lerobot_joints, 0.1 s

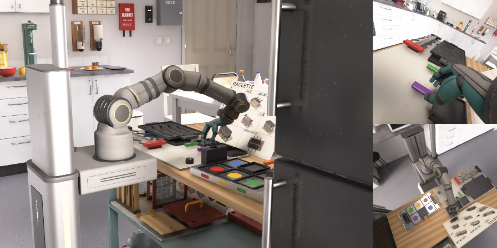R joints -9 63 -25 57 56 95 -103, 511 72 912, -38 0 -93, 0 100 0, 26, tips 12 20 104, 21 59 105, 5 59 105. Torso joints 577. Base. Camera -612 -1451 1409, 54 81 -22, 83 -56 0
{"j1.pos": -9.1, "j2.pos": 63.4, "j3.pos": -25.4, "j4.pos": 56.8, "j5.pos": 55.7, "j6.pos": 94.7, "j7.pos": -103.0, "grip.pos": 32, "thumb_x.pos": 12.5, "thumb_y.pos": 19.8, "thumb_z.pos": 104.5, "index_x.pos": 20.6, "index_y.pos": 58.7, "index_z.pos": 105.4, "middle_x.pos": 5.3, "middle_y.pos": 58.6, "middle_z.pos": 105.3, "t1.pos": 576.8, "forward.pos": 0.0, "left.pos": 0.0, "turn_left.pos": 0.0}

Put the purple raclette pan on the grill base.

{"j1.pos": -9.0, "j2.pos": 64.6, "j3.pos": -25.1, "j4.pos": 57.4, "j5.pos": 55.9, "j6.pos": 92.6, "j7.pos": -103.9, "grip.pos": 25, "thumb_x.pos": 12.5, "thumb_y.pos": 24.8, "thumb_z.pos": 104.5, "index_x.pos": 19.6, "index_y.pos": 53.7, "index_z.pos": 105.4, "middle_x.pos": 5.3, "middle_y.pos": 53.6, "middle_z.pos": 105.4, "t1.pos": 576.8, "forward.pos": 0.1, "left.pos": -0.2, "turn_left.pos": 0.0}
